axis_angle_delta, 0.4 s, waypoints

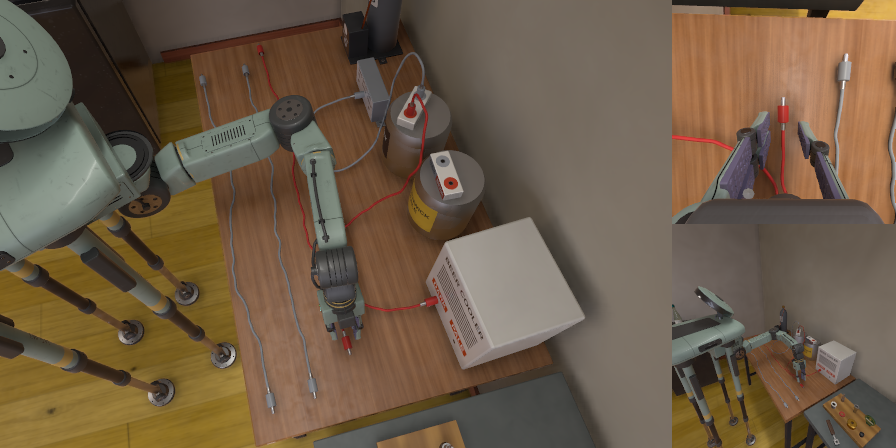R 427 -485 69, -8 -22 -97, -94 33 0, 36. Base. Camera 279 -676 1100, 24 36 -90, 82 -57 -1

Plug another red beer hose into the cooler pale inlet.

position: 0.0 0.0 -1.5; rotation: -0.20 0.40 0.89 0.1; gripper: 2.8
base: 0.0 0.0 0.0
